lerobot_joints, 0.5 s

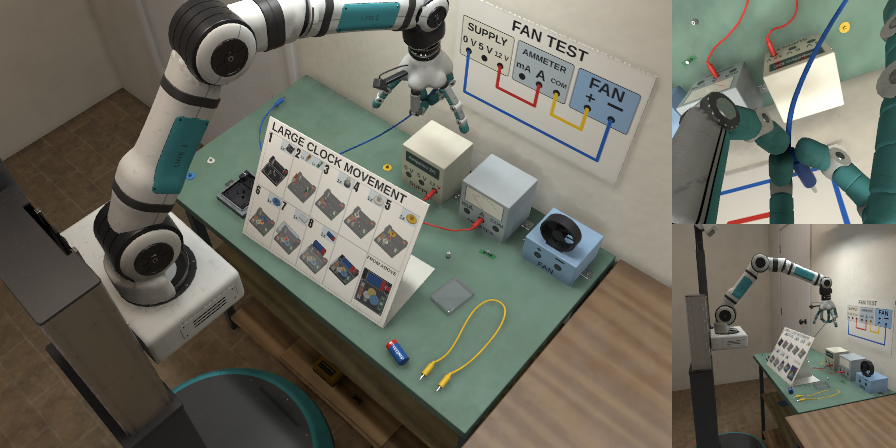R joints 9 30 82 3 62 -28, 682 -92 1117, 12 2 -99, 95 30 12, 7, tips 0 -8 130, 97 -32 141, 11 12 132, -8 8 131, -93 -30 143. Torso joints 727. Base. Camera -138 -749 2051, 40 48 -78, 71 -70 -6
{"j1.pos": 9.4, "j2.pos": 29.6, "j3.pos": 82.1, "j4.pos": 2.6, "j5.pos": 61.7, "j6.pos": -28.3, "grip.pos": 5, "thumb_x.pos": 0.0, "thumb_y.pos": -8.1, "thumb_z.pos": 130.1, "index_x.pos": 97.3, "index_y.pos": -31.6, "index_z.pos": 141.4, "middle_x.pos": 10.5, "middle_y.pos": 11.8, "middle_z.pos": 132.2, "ring_x.pos": -8.2, "ring_y.pos": 7.5, "ring_z.pos": 131.2, "little_x.pos": -93.0, "little_y.pos": -30.2, "little_z.pos": 142.9, "t1.pos": 726.5, "forward.pos": 0.0, "left.pos": 0.0, "turn_left.pos": 0.0}

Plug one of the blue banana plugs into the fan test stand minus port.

{"j1.pos": 21.5, "j2.pos": 36.7, "j3.pos": 80.1, "j4.pos": 2.9, "j5.pos": 59.0, "j6.pos": -38.5, "grip.pos": 3, "thumb_x.pos": 0.0, "thumb_y.pos": -8.0, "thumb_z.pos": 130.1, "index_x.pos": 97.0, "index_y.pos": -31.4, "index_z.pos": 141.6, "middle_x.pos": 7.7, "middle_y.pos": 10.8, "middle_z.pos": 130.9, "ring_x.pos": -6.4, "ring_y.pos": 7.8, "ring_z.pos": 130.3, "little_x.pos": -93.1, "little_y.pos": -30.3, "little_z.pos": 142.8, "t1.pos": 726.5, "forward.pos": 0.2, "left.pos": 0.1, "turn_left.pos": 0.0}
